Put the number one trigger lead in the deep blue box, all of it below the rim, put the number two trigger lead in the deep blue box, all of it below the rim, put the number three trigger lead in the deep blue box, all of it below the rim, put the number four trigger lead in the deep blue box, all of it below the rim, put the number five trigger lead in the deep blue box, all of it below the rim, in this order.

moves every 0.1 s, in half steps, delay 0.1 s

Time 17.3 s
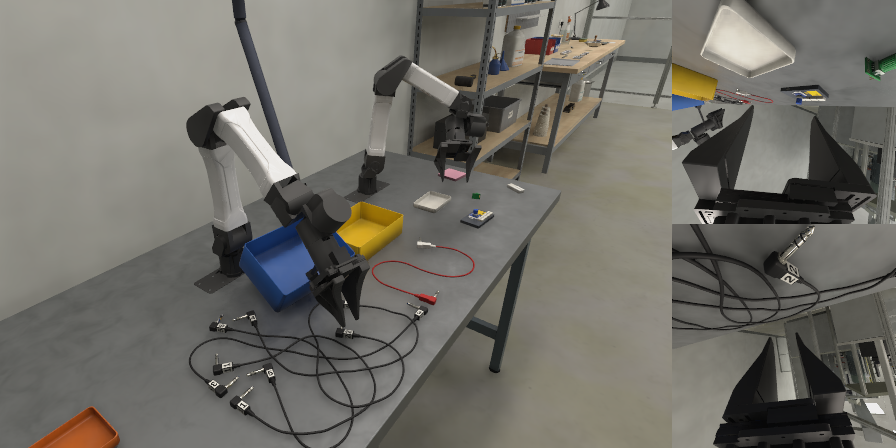C529 R506638404546564438581497558030 L594637566494566425600502494075

hold
hold
hold
hold
hold
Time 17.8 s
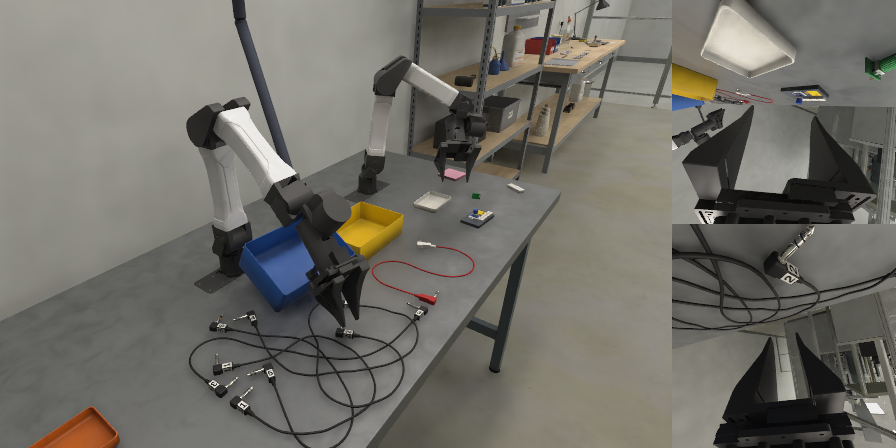C529 R506638404546564438581497558030 L594637566494566425600502494075

hold
hold
hold
hold
hold
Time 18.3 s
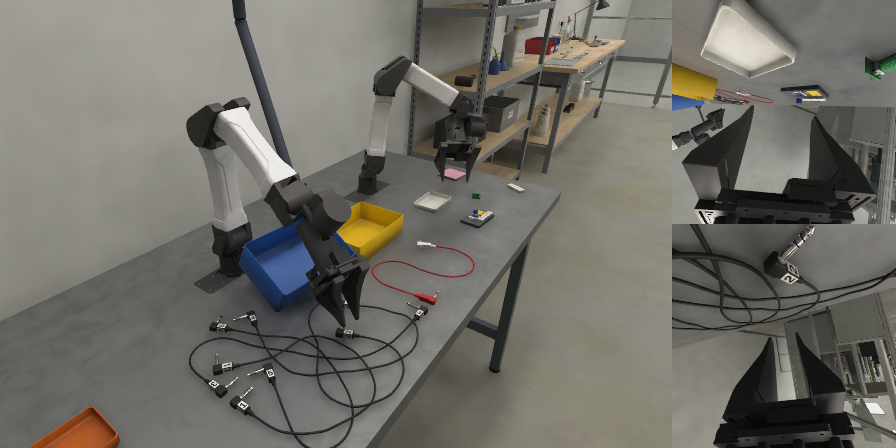C529 R506638404546564438581497558030 L594637566494566425600502494075

hold
hold
hold
hold
hold
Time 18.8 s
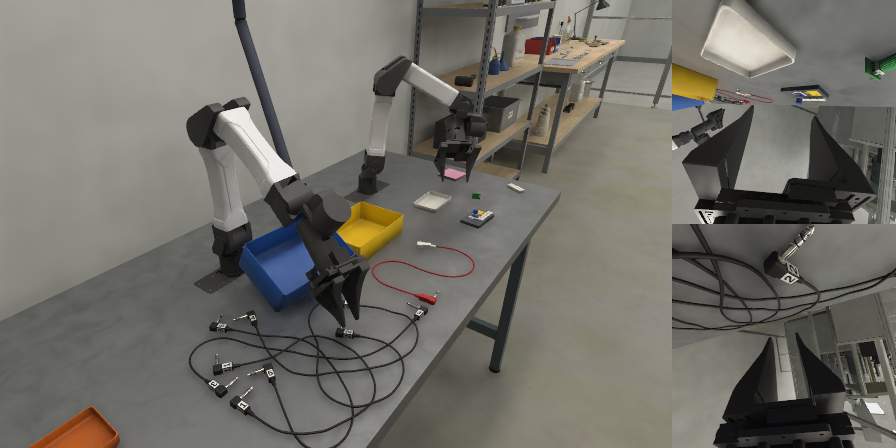C529 R506638404546564438581497558030 L594637566494566425600502494075

hold
hold
hold
hold
hold
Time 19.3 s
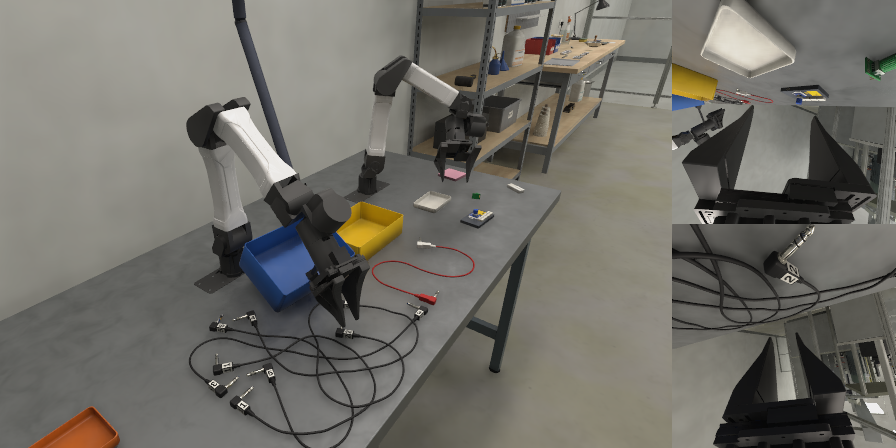C529 R506638404546564438581497558030 L594637566494566425600502494075

hold
hold
hold
hold
hold
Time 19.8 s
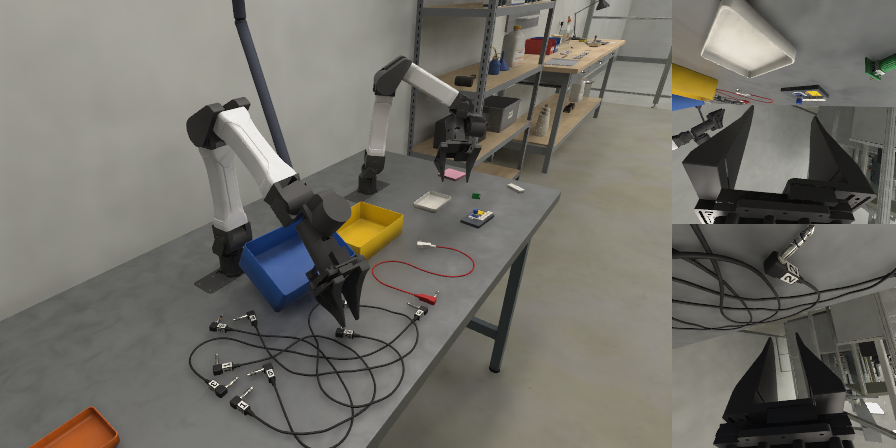C529 R506638404546564438581497558030 L594637566494566425600502494075

hold
hold
hold
hold
hold
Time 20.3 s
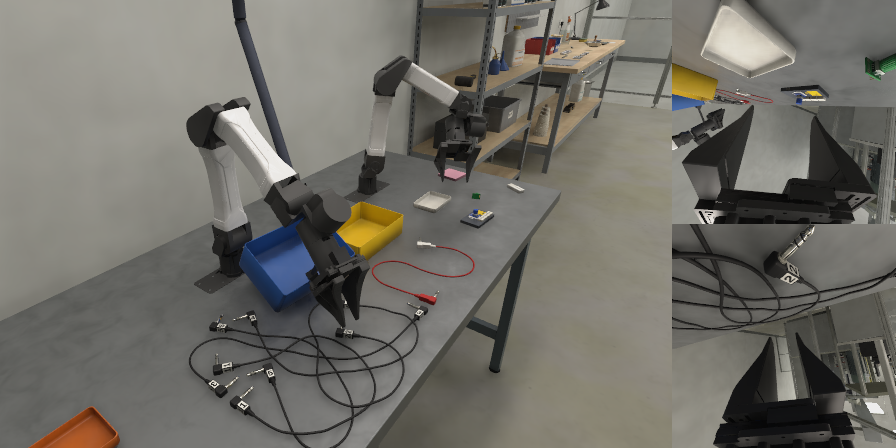C529 R506638404546564438581497558030 L594637566494566425600502494075

hold
hold
hold
R477534513
R471532518
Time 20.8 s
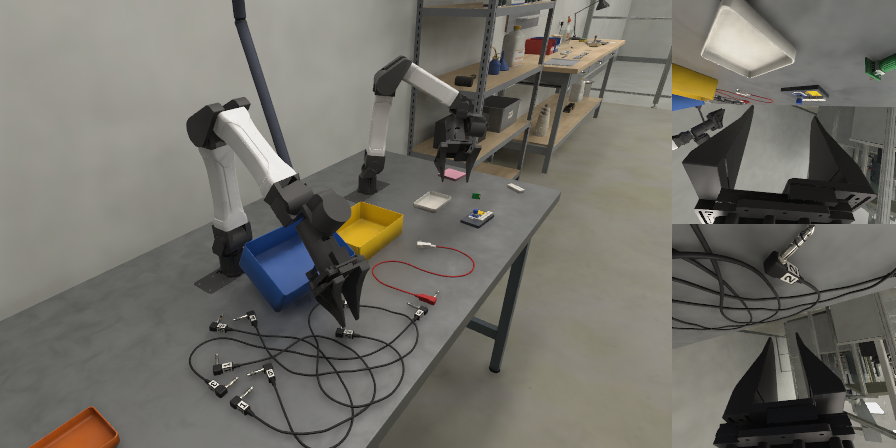C529 R506638404546564438581497558030 L594637566494566425600502494075

R460528524
R453524531
R448524538
R447528539
R447532539
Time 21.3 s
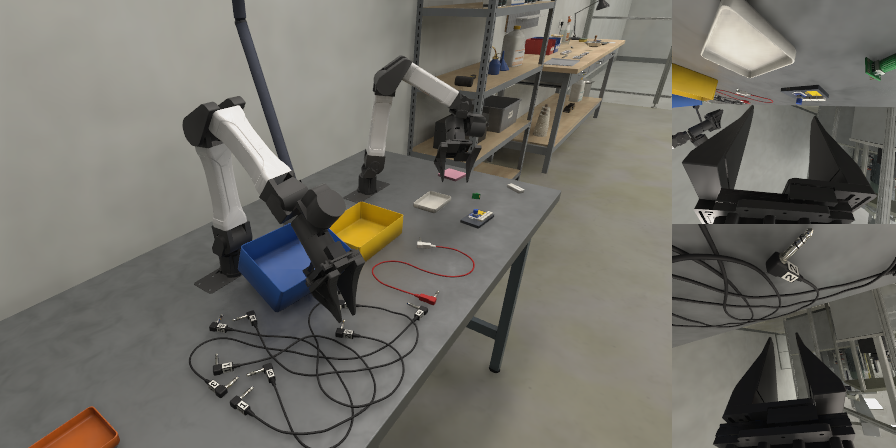C529 R504636406548562438581497558030 L594637566494566425600502494075

R448534538
R450530537
R453522534
R459498526
R469474517
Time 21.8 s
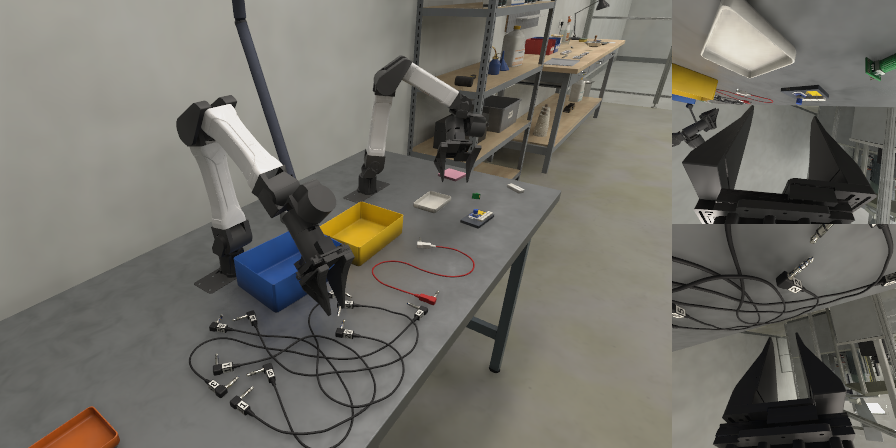C529 R499636410546564439581497558030 L594637566494566425600502494075

R484452500
R505434482
R531438459
R543466449
R535522455
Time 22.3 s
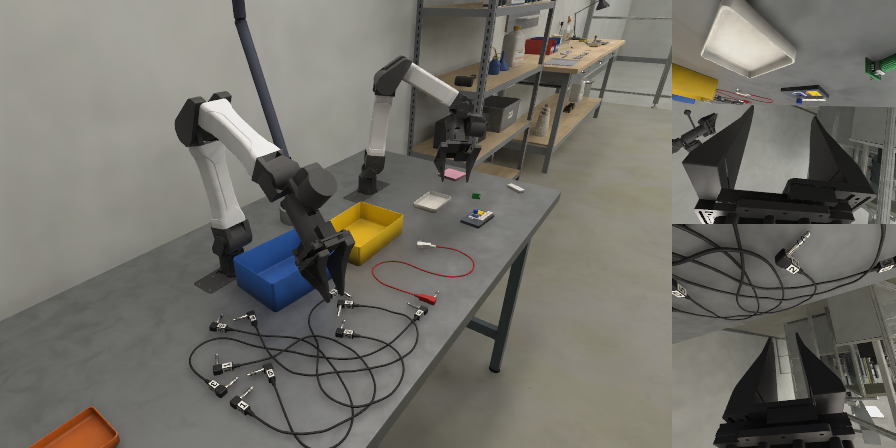C529 R501626409546565439581498559030 L594637566494566425600502494075

R522564470506502510500
R511580479505502509500
R508574482
R507566486
R502558490
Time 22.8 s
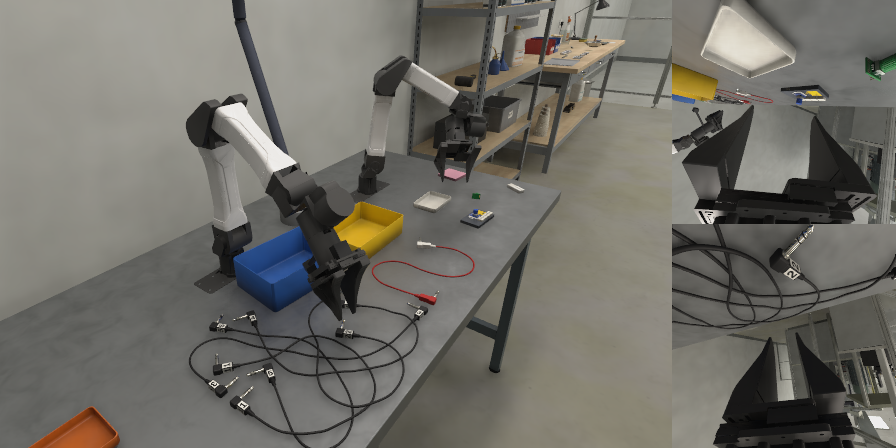C529 R505637405542570442581500559030 L594637566494566425600502494075

R504536489
hold
hold
hold
hold
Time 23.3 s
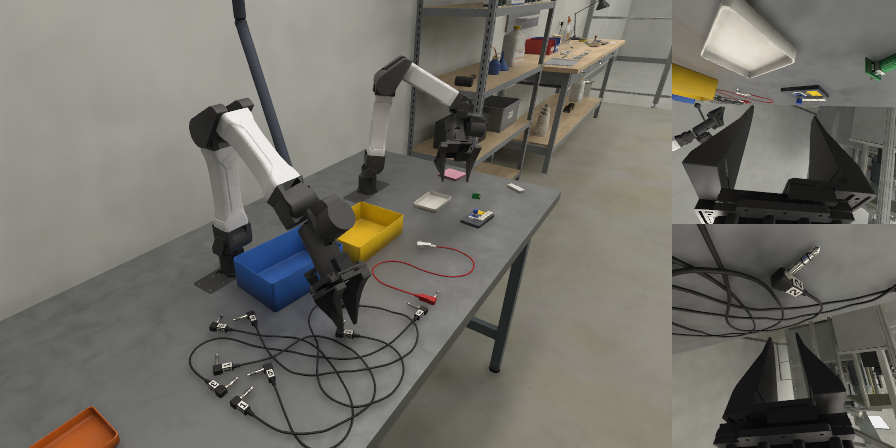C529 R506641404543569441581499559030 L594637566494566425600502494075

R496512496
hold
hold
hold
hold
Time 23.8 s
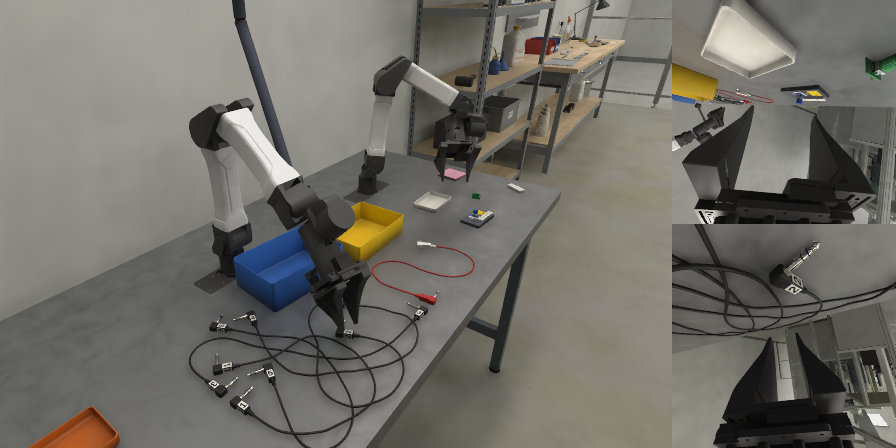C529 R506640404544568441581499559030 L594637566494566425600502494075

hold
hold
hold
hold
hold
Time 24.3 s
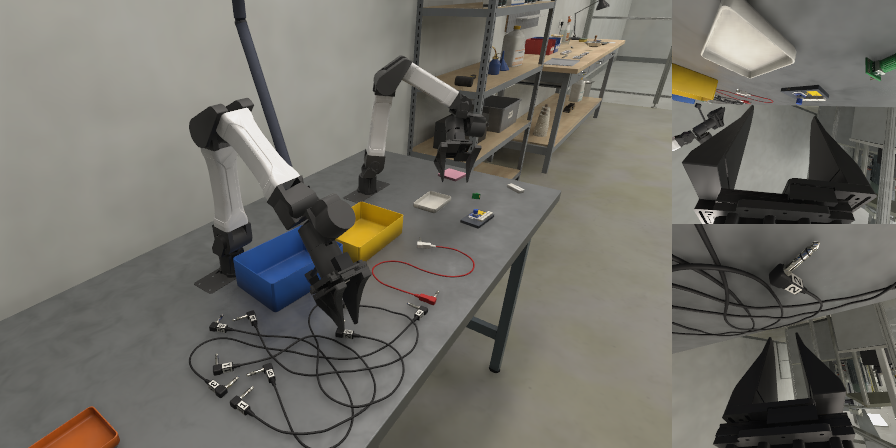C529 R506640404544568441581499559030 L594637566494566425600502494075

hold
hold
hold
hold
hold
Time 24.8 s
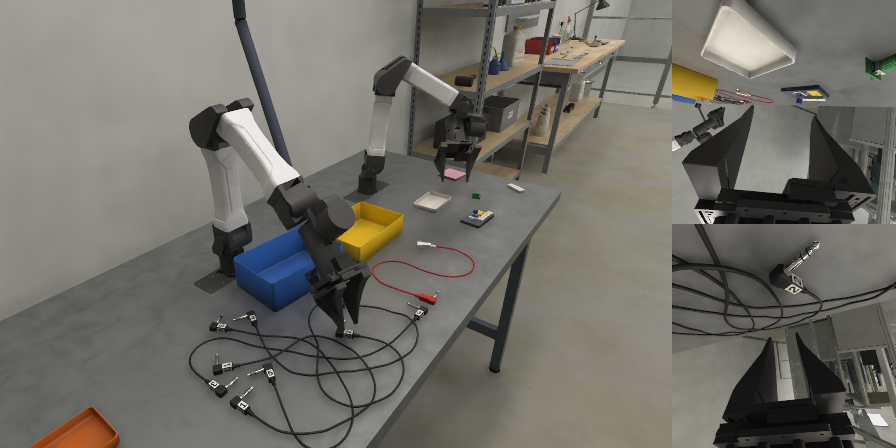C529 R506640404544568441581499559030 L594637566494566425600502494075

hold
hold
hold
hold
hold
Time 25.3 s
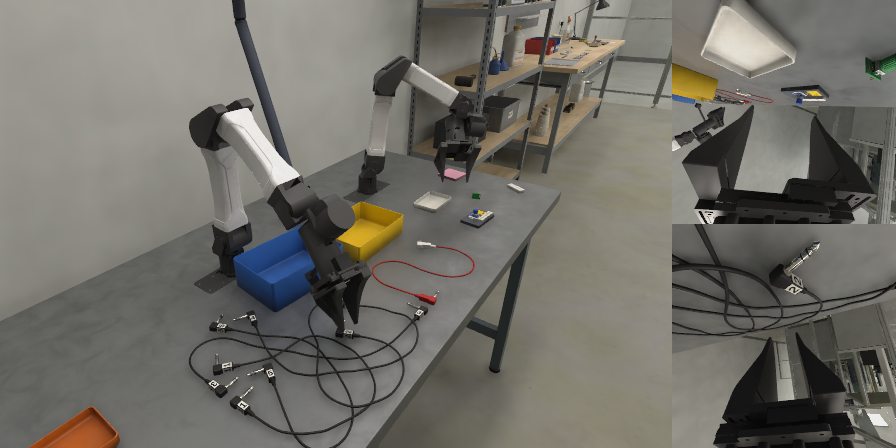C529 R506640404544568441581499559030 L594637566494566425600502494075

hold
hold
hold
hold
hold
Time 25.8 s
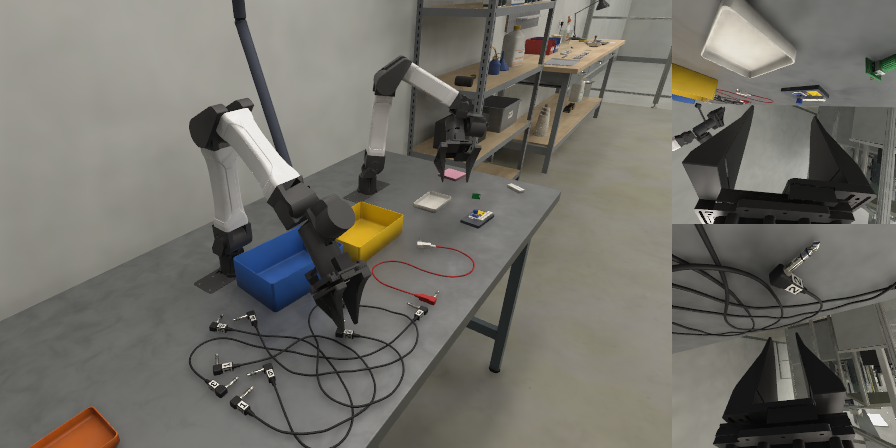C529 R506640404544568441581499559030 L594637566494566425600502494075

hold
hold
hold
hold
hold
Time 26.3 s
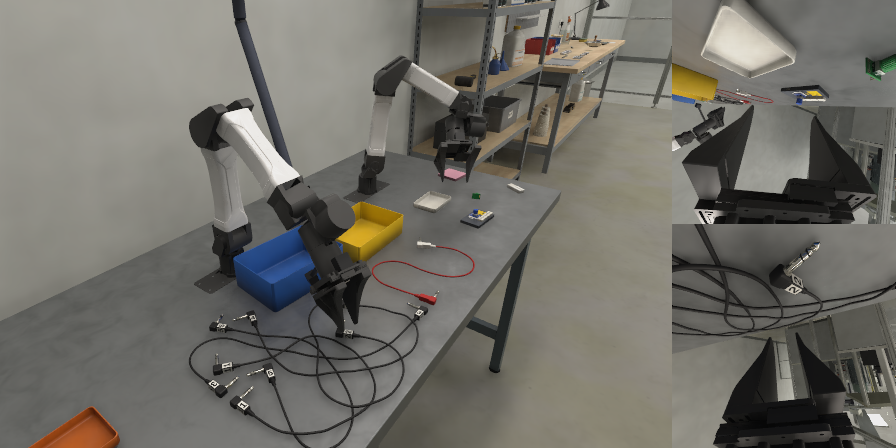C529 R506640404544568441581499559030 L594637566494566425600502494075

hold
hold
hold
hold
hold
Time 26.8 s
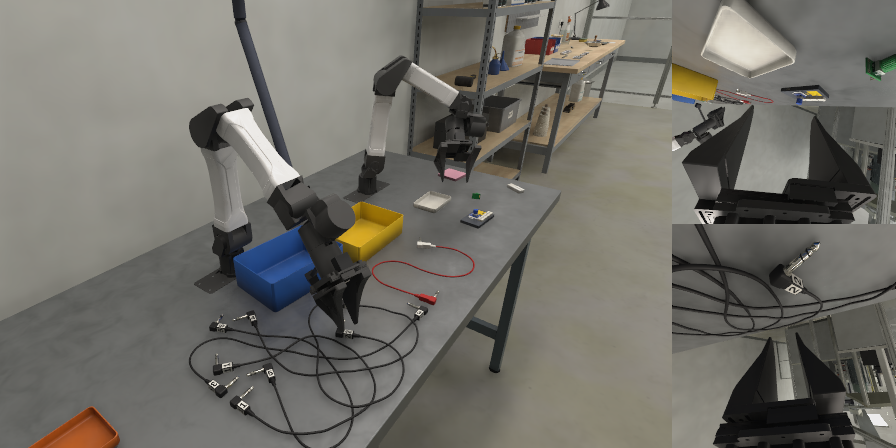C529 R506640404544568441581499559030 L594637566494566425600502494075

hold
hold
hold
hold
hold
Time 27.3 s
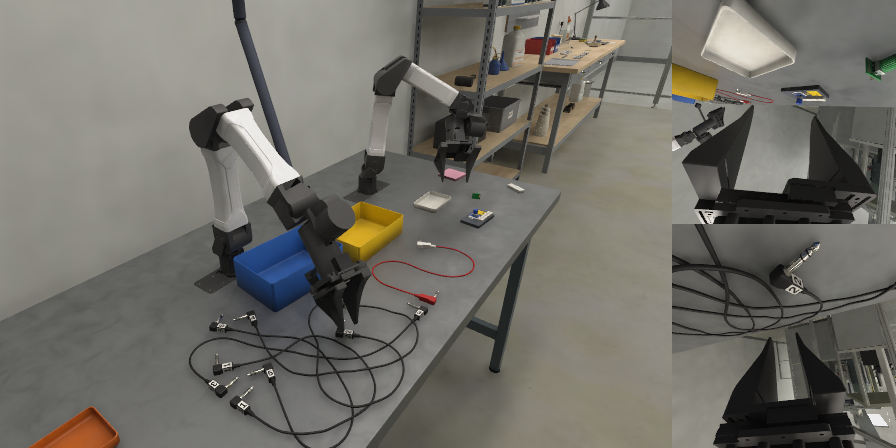C529 R506640404544568441581499559030 L594637566494566425600502494075

hold
hold
R495522497
R494532500501500504500
R494552502
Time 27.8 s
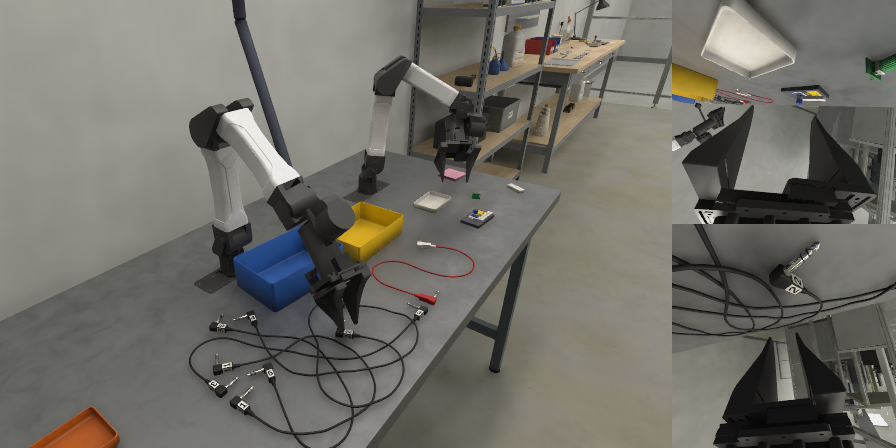C529 R506640404544568441581499559030 L594637566494566425600502494075

R491570505
R491576505
R493572504500500503500
R499554499
R503538495
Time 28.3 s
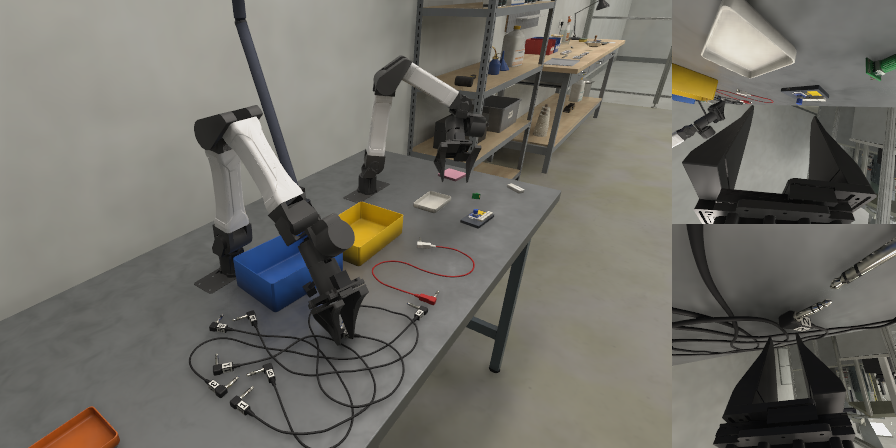C529 R504653406541571443581500559030 L594637566494566425600502494075

R505532493
R500534497
R499536501
R497538503499500501497
hold
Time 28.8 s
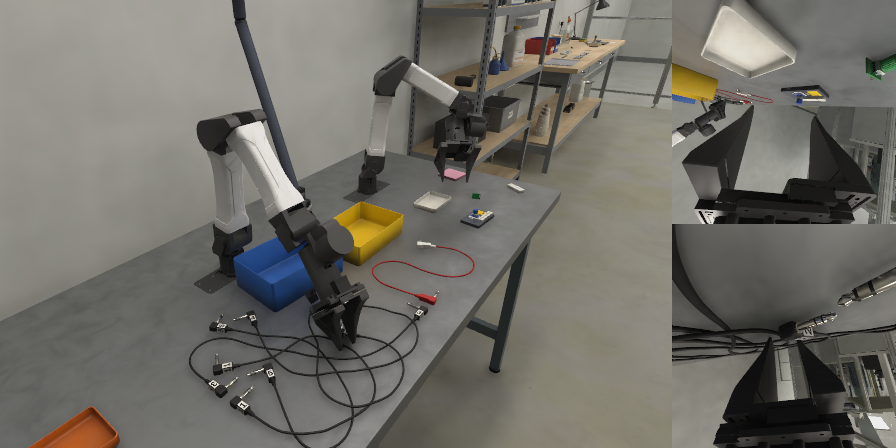C529 R505654405544568441581499559027 L594637566494566425600502494075

R494538502501500504497
hold
R491538502502500506497
R491538502
R490538504502500506497
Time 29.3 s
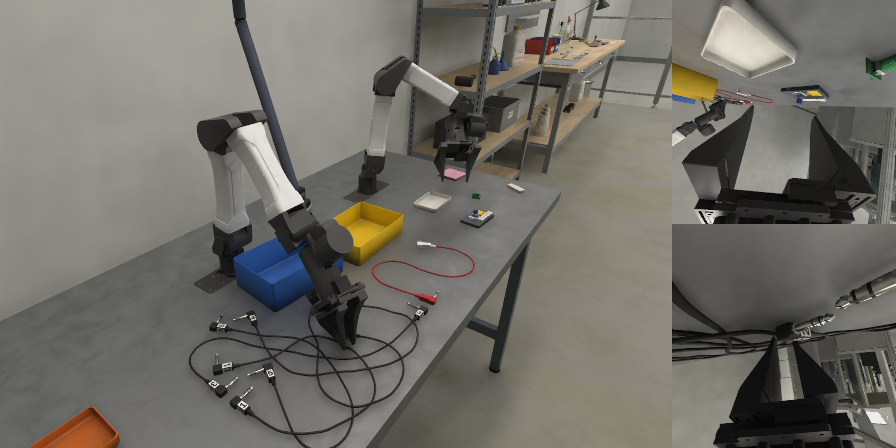C529 R506654405545567441581499559020 L594637566494566425600502494075

hold
R488538505504500507497
hold
R487538503504500507497
hold
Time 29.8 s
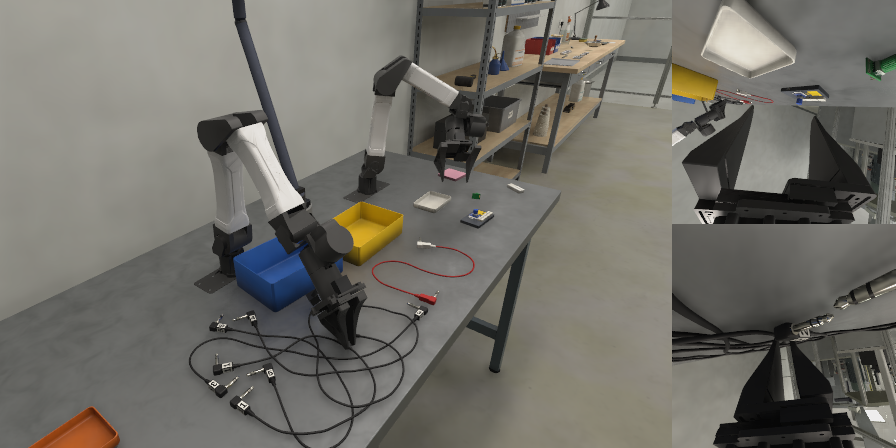C529 R506654405546566441580498559011 L594637566494566425600502494075

R486538505505502509497
hold
R484538506505502509497
hold
hold
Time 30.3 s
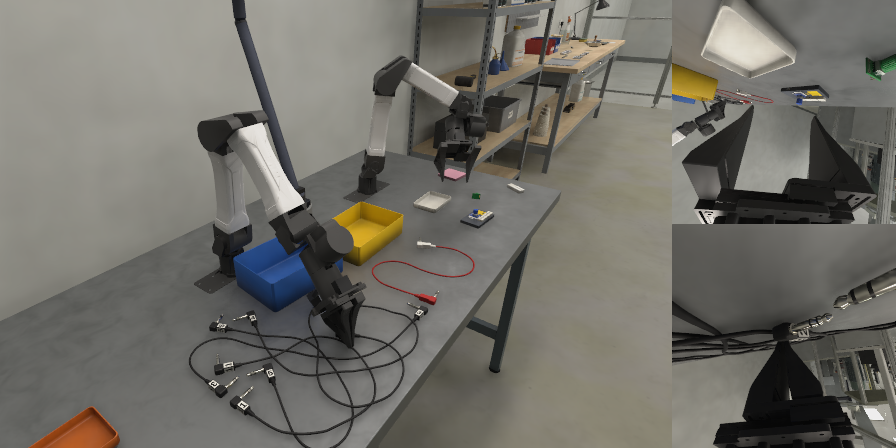C529 R507654404546566440580498559002 L594637566494566425600502494075

hold
hold
R484520506502502509500
R484498506501500507500
R481458506
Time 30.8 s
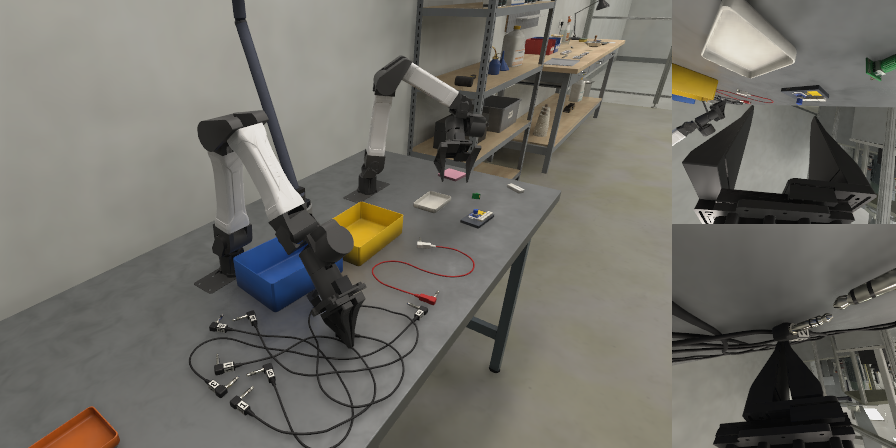C529 R507654404546566440580498560002 L594637566494566425600502494075

R480412504500498506500
R486356502497492503500
R496310493493488498500
R502294493492484497500
R496306504496480501500
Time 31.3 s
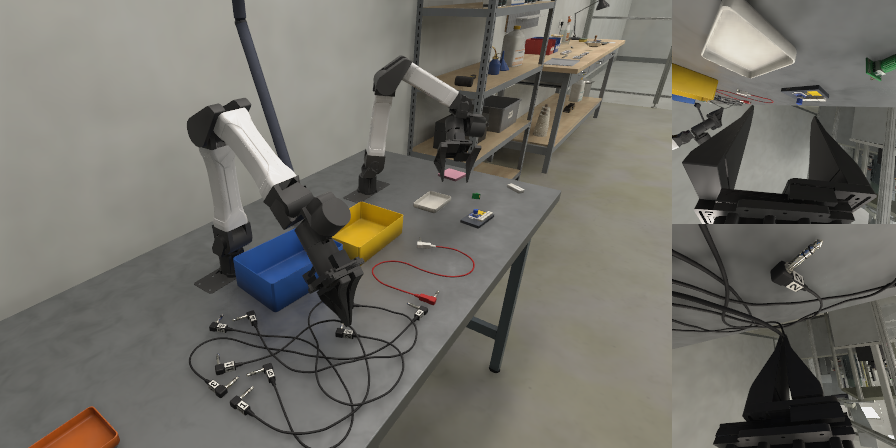C529 R507630402549562439579499562002 L594637566494566425600502494075

R482324516502480506500
R469334519506480510500
R455330516509488510500
R447322509507496507500
R439332503505502506500
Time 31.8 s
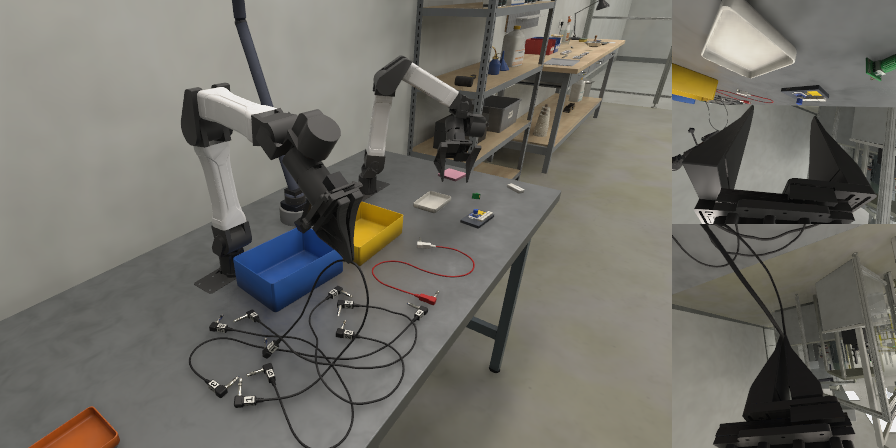C529 R506596400555558439574500567002 L594637566494566425600502494075

R436358500504508504500
R438390496503510503500
R444408496496510498500
R457418500488506492500
R474418501480502486500
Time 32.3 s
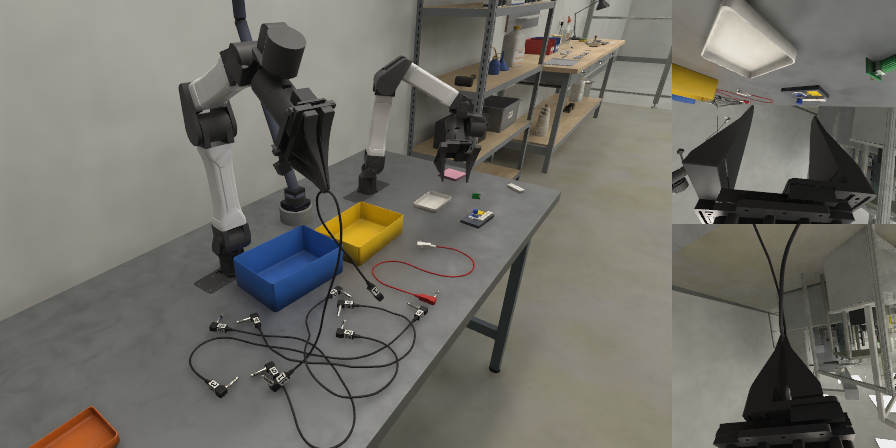C529 R496564397554549431579500561002 L594637566494566425600502494075

R487402503470500478500
R493370507461498471500
R497326505454498466500
R498296504453498464500
R498302504458498468500
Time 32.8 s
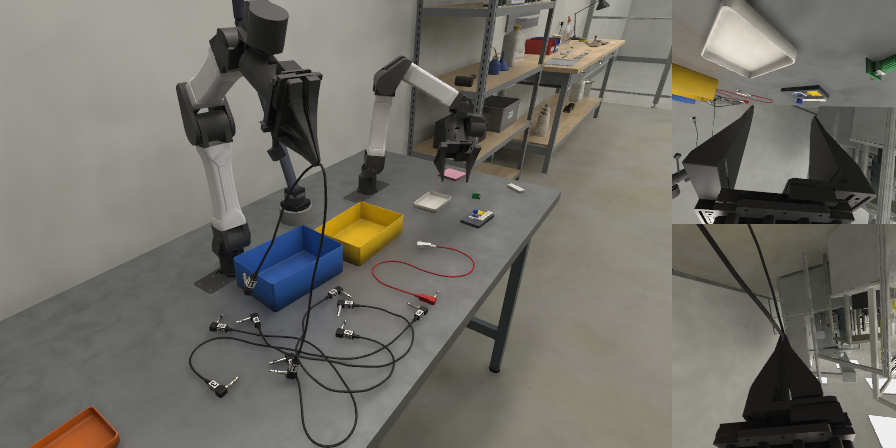C529 R494546398557531424580500560002 L594637566494566425600502494075

R501350501470498478500
R501434499
hold
hold
hold
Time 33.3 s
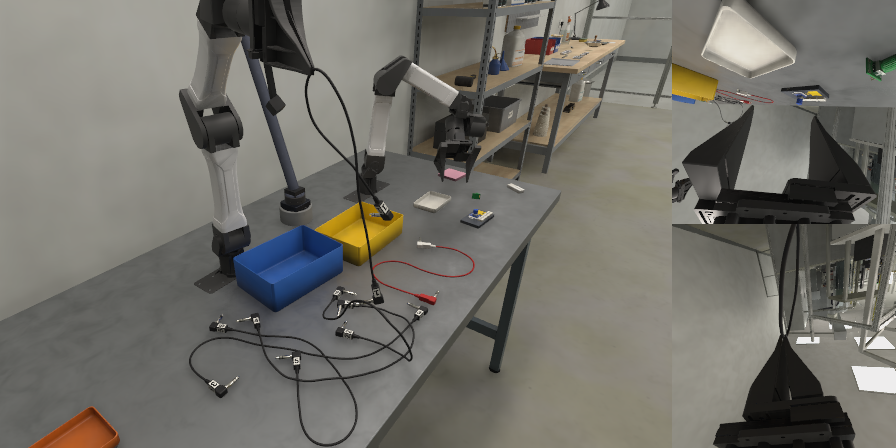C529 R494523398560511421580499561002 L594637566494566425600502494075

hold
hold
hold
hold
hold
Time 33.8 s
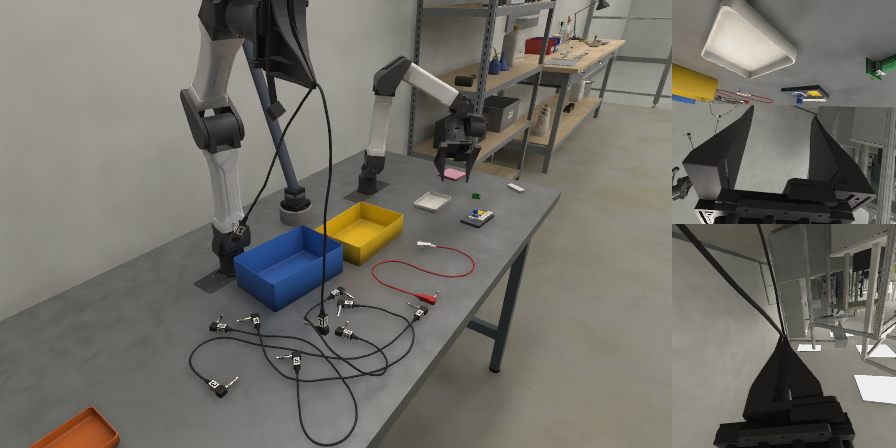C529 R494527398560516421580499561002 L594637566494566425600502494075

hold
hold
hold
hold
hold
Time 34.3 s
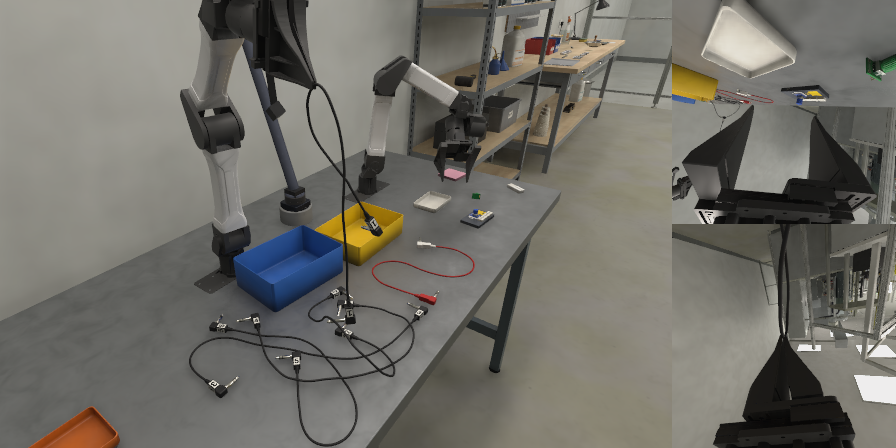C529 R494527398560516421580499561002 L594637566494566425600502494075

hold
hold
hold
hold
hold
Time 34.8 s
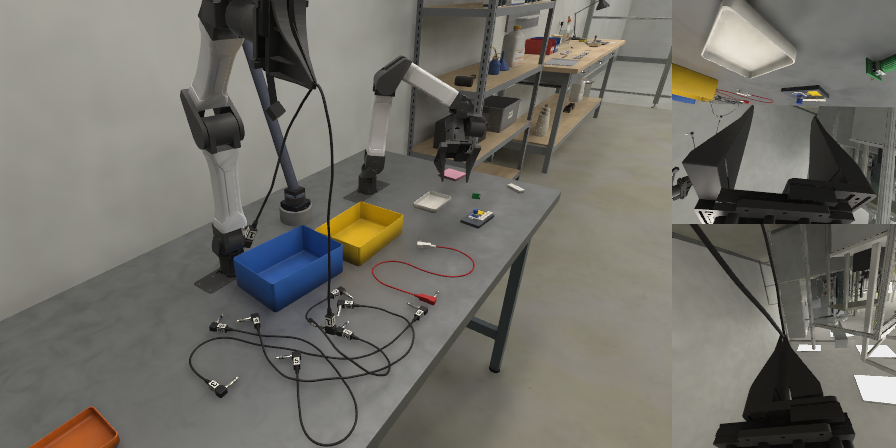C529 R494527398560516421580499561002 L594637566494566425600502494075

hold
hold
hold
hold
hold
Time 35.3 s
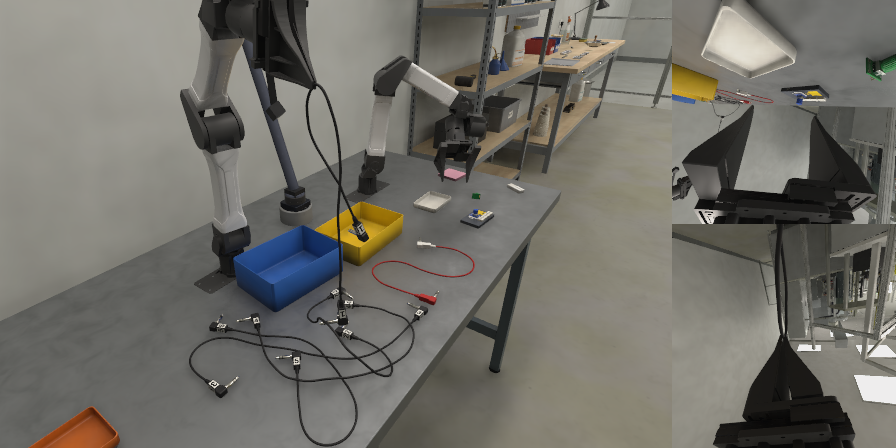C529 R494527398560516421580499561002 L594637566494566425600502494075

hold
hold
hold
hold
hold
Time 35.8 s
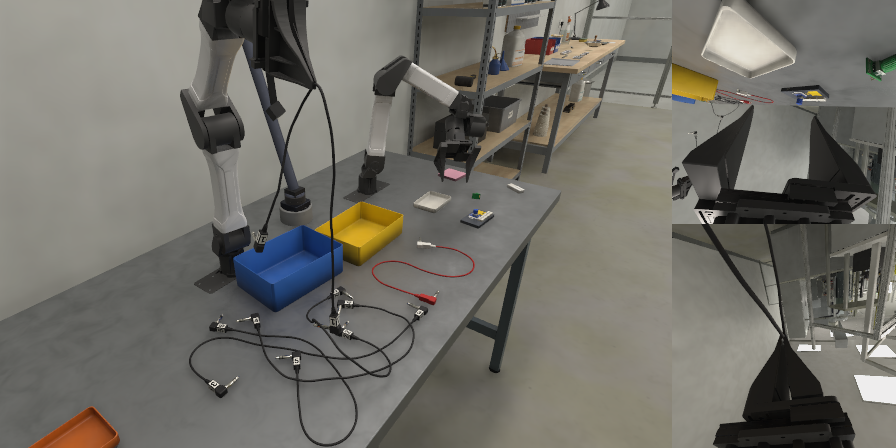C529 R494527398560516421580499561002 L594637566494566425600502494075

hold
hold
hold
hold
hold
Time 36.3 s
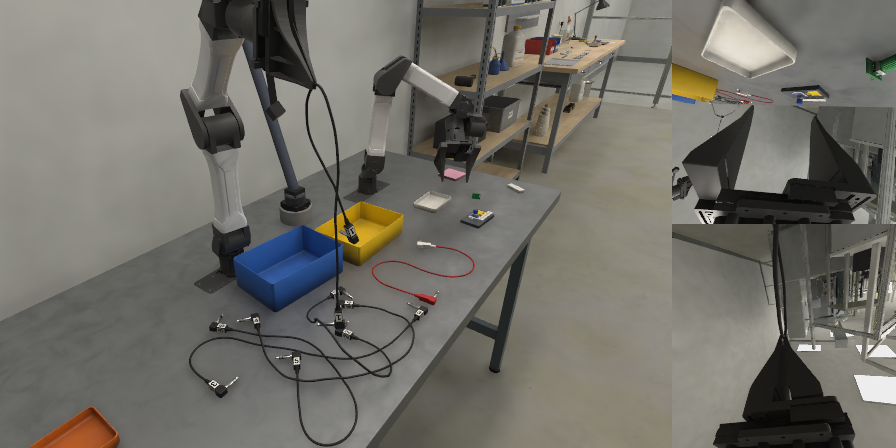C529 R494527398560516421580499561002 L594637566494566425600502494075

hold
hold
hold
hold
hold
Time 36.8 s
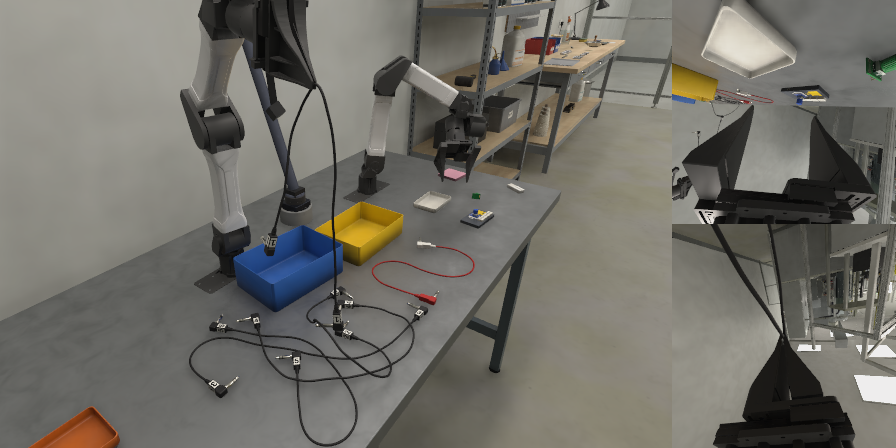C529 R494527398560516421580499561002 L594637566494566425600502494075

hold
R501498501
hold
hold
hold
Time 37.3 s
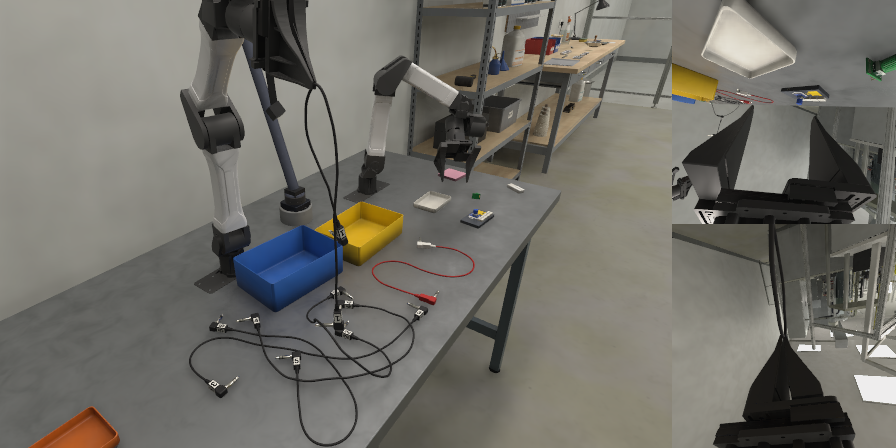C529 R494527398560516422580499561002 L594637566494566425600502494075

hold
hold
hold
hold
hold
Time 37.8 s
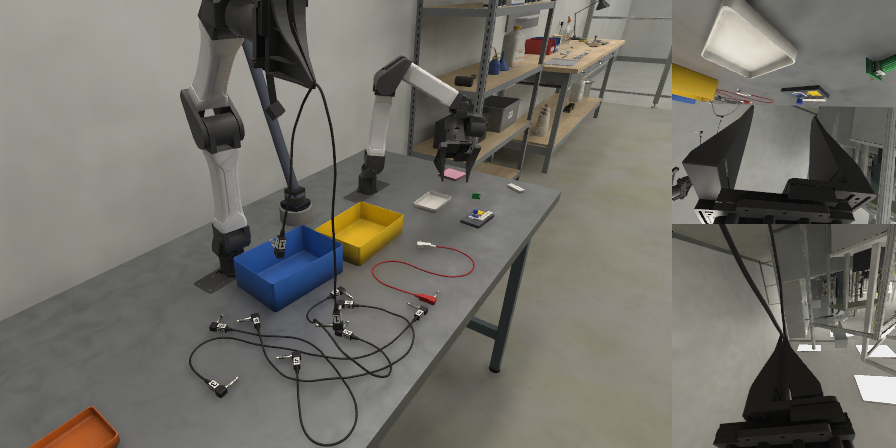C529 R494527398560516422580499561002 L594637566494566425600502494075

hold
hold
hold
hold
hold
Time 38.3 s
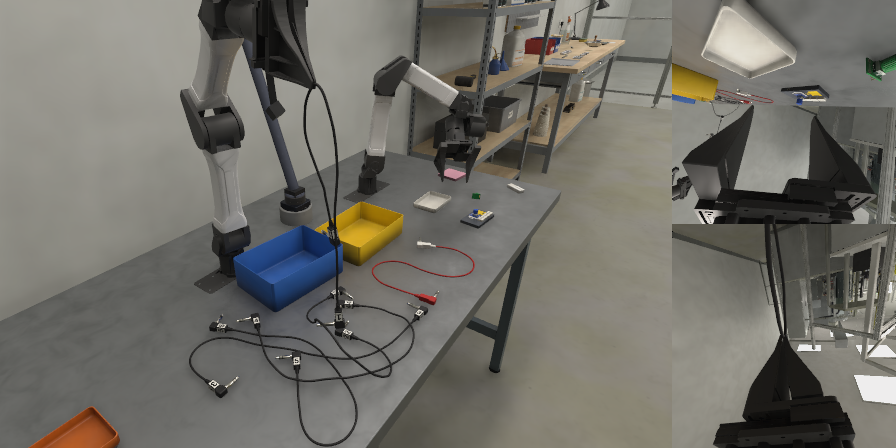C529 R494527398560516422580499561002 L594637566494566425600502494075

hold
hold
hold
hold
hold
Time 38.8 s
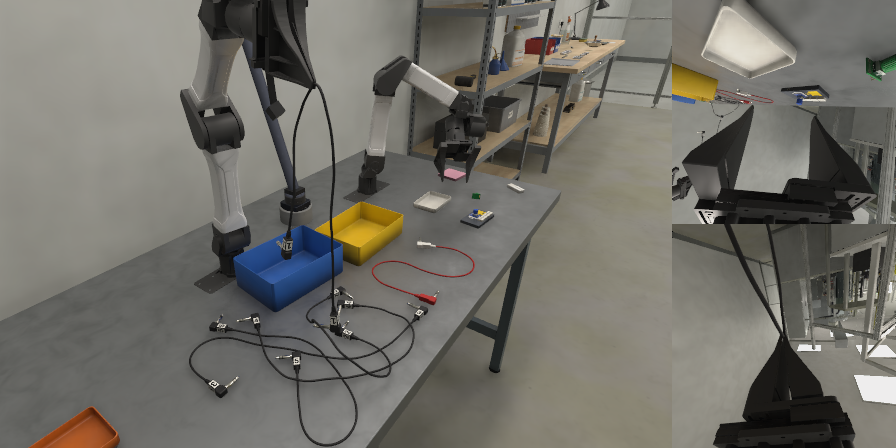C529 R494527398560516422580499561002 L594637566494566425600502494075

hold
hold
hold
hold
hold
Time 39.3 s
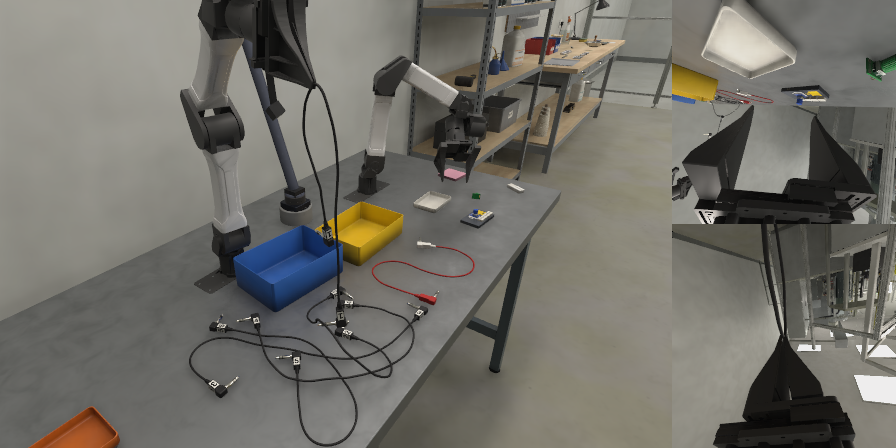C529 R494527398560516422580499561002 L594637566494566425600502494075

hold
hold
hold
hold
hold
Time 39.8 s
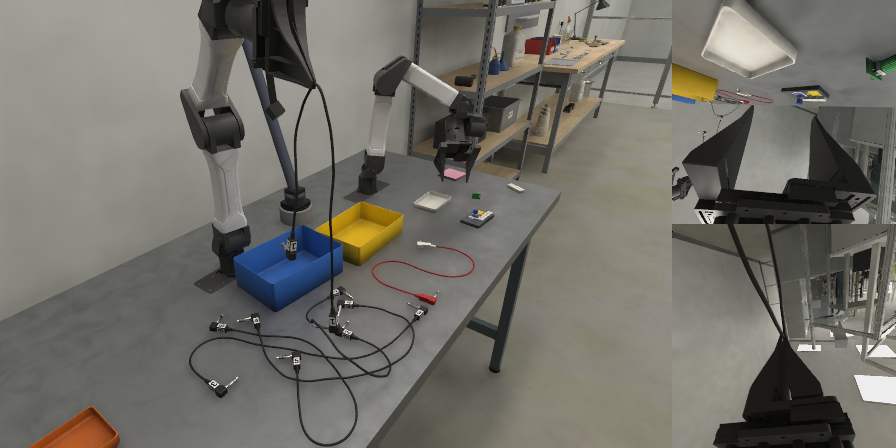C529 R494527398560516422580499561002 L594637566494566425600502494075

hold
hold
hold
hold
hold
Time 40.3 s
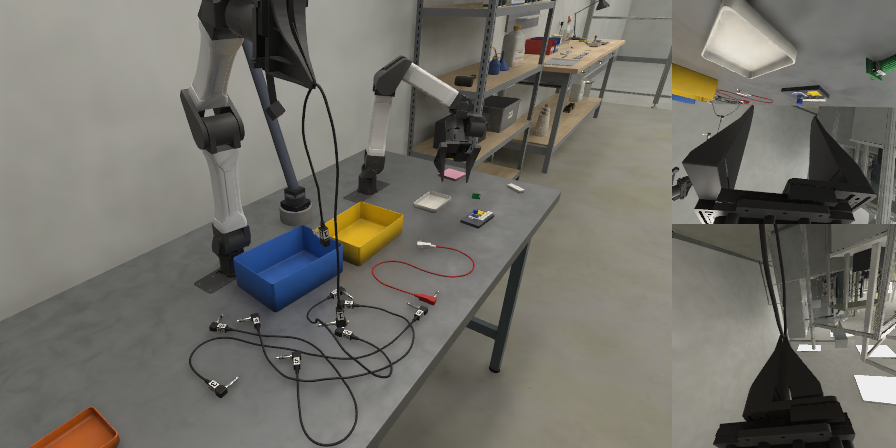C529 R494527398560516422580499561002 L594637566494566425600502494075

hold
hold
hold
hold
hold
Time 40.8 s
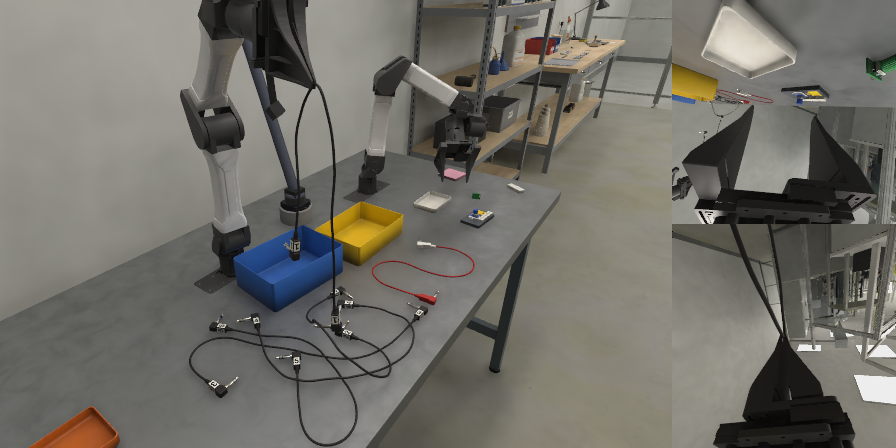C529 R494527398560516422580499561002 L594637566494566425600502494075

hold
hold
hold
hold
hold
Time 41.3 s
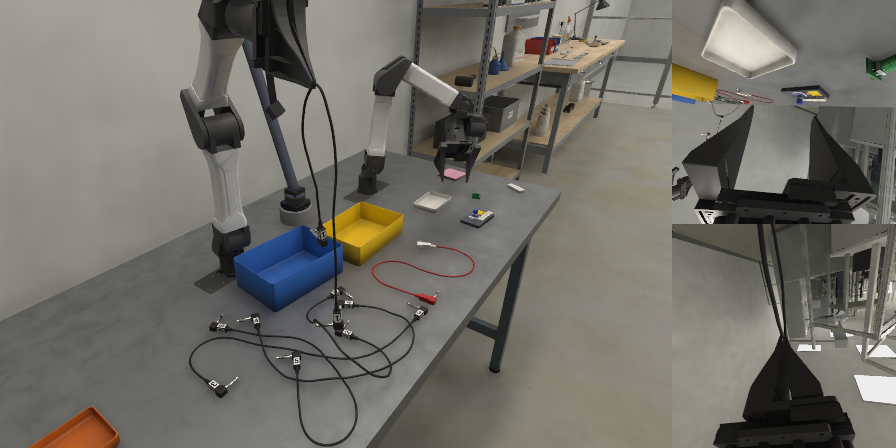C529 R494527398560516422580499561002 L594637566494566425600502494075

hold
hold
hold
hold
hold
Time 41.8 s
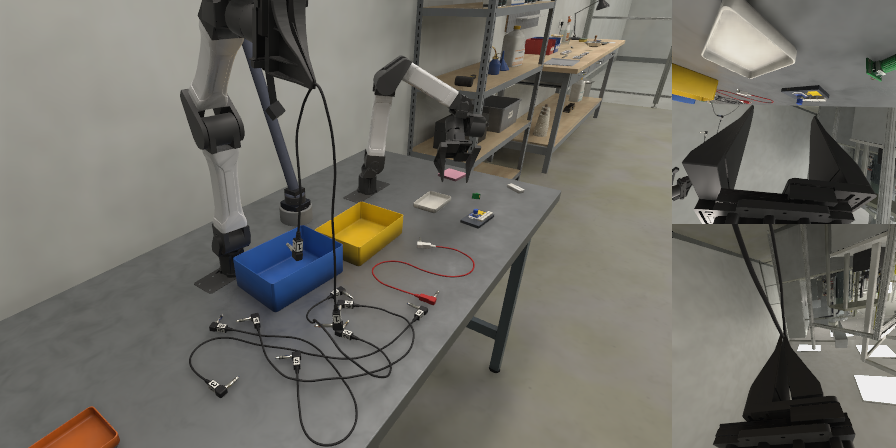C529 R494527398560516422580499561002 L594637566494566425600502494075

hold
hold
hold
hold
hold
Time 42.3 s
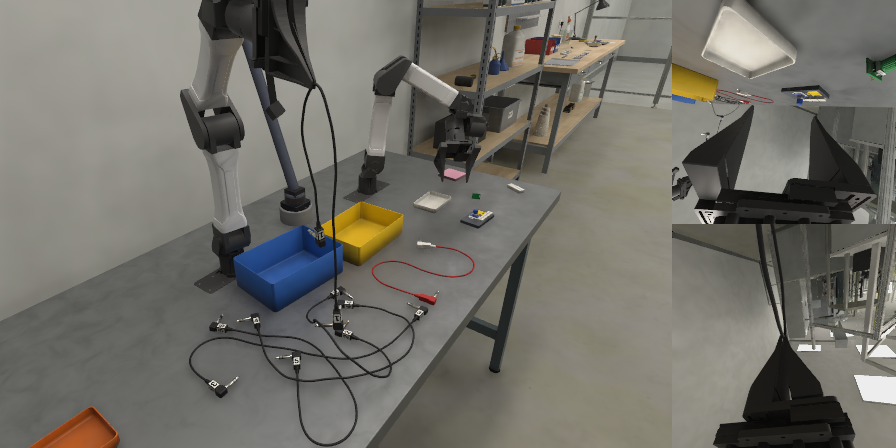C529 R494527398560516422580499561002 L594637566494566425600502494075

hold
hold
hold
hold
hold
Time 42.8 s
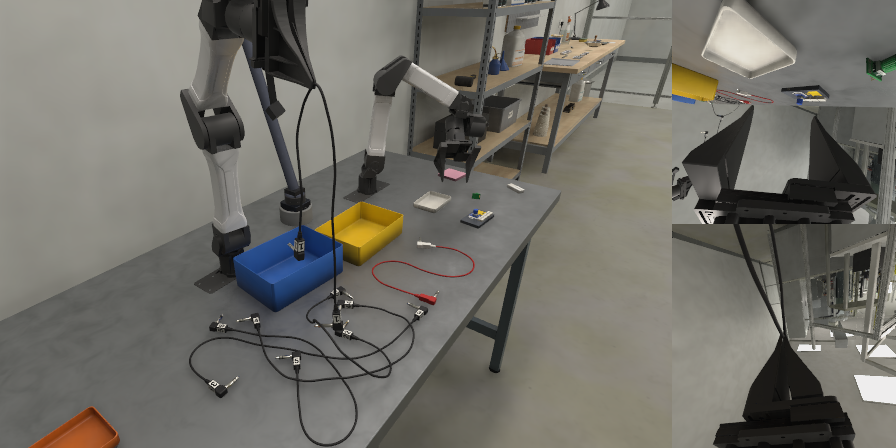C529 R494527398560516422580500561002 L594637566494566425600502494075

hold
hold
hold
hold
hold
